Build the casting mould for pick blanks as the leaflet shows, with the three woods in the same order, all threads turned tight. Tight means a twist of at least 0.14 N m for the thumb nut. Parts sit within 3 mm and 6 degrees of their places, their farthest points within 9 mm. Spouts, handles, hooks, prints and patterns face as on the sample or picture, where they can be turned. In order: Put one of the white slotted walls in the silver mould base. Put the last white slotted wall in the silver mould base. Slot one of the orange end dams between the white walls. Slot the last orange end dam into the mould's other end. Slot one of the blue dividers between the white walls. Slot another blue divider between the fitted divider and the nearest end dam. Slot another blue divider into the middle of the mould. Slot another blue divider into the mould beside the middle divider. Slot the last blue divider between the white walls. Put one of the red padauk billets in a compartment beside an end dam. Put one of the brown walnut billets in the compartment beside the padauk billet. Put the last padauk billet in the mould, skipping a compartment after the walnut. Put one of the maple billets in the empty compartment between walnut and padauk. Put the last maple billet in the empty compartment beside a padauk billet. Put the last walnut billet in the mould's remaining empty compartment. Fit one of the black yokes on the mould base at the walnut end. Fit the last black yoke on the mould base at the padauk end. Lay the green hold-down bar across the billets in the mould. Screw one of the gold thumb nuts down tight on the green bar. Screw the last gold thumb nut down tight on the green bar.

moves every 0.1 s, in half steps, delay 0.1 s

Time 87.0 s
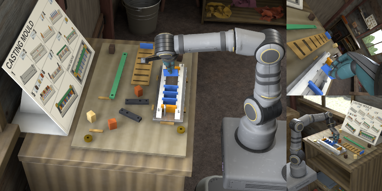C544 R521754552515599499511499599000t513533604i520547605m505546605e592704520

hold
hold
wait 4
R498502501500498500500
R497504500502496499500
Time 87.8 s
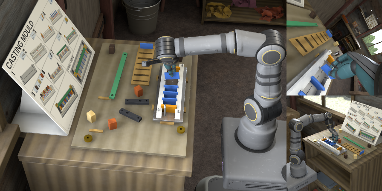C544 R522756550516599499511500599000t513533604i520547605m505546605e592704520

R497504500502494499500
R497504500502494499500
R498506501
R498508501
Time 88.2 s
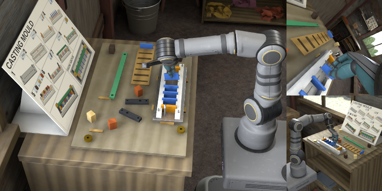C544 R521756550516599500508499600000t513533604i520547605m505546605e592704519

R498510501t501516493
R498508501
R497506502
R496504501501498502500
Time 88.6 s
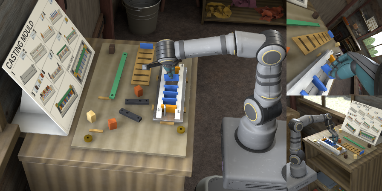C544 R521758550516599500507499600000t512533604i520547605m505546605e592704519

R498504501501498509500
R503504500502500516500
R506506501501500519500e529504444
R504506499502500516500
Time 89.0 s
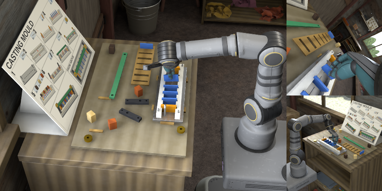C544 R521759550512599501507498600000t512533604i520547605m505546605e594704516

R503504500
R501502502501500504500
Rt501515494i498491496
hold
